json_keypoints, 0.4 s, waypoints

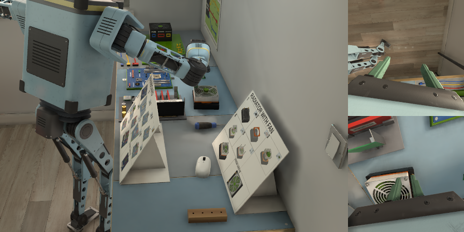R 492 -330 76, 1 1 -100, 77 64 1, 26. L 241 419 263, 0 1 -100, 91 41 1, 82. Base. Camera -1086 -1296 1021, 70 49 -53, 58 -81 2
{"right": {"points": [491.0, -330.7, 196.2, 474.5, -344.7, 76.0, 509.5, -315.3, 76.4]}, "left": {"points": [240.3, 417.6, 383.2, 287.5, 440.0, 263.7, 194.1, 398.4, 262.8]}, "base": [0.0, 0.0, 0.000]}

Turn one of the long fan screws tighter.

{"right": {"points": [487.9, -330.7, 193.9, 477.9, -351.1, 73.9, 497.0, -309.5, 74.0]}, "left": {"points": [239.5, 419.0, 383.6, 288.1, 440.7, 264.3, 193.7, 398.8, 263.0]}}
